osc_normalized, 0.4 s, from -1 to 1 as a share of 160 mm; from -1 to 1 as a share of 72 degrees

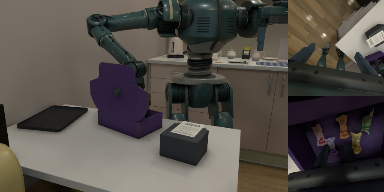R 307 -385 26, 1 0 -100, -73 -68 -1, 42. L 498 45 331, 0 0 -100, 0 -100 0, 110. Base. Camera 1220 -486 377, -96 14 -26, 14 99 1

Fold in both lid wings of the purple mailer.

[0.057, 0.082, 0.415, 0.004, -0.002, 0.043, 0.24, 0.000, 0.000, 0.000, 0.000, 0.000, 0.000, -1.00, 0.000, 0.000, 0.000]
